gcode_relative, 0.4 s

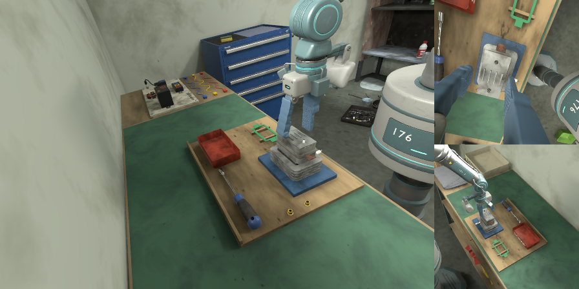R 470 -116 992, 0 0 -100, -100 10 0, 62. Base. Camera 862 238 1317, -29 -77 -57, -87 46 -16

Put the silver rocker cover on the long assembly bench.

G91 G1 X3.3 Y-0.4 Z-24.8
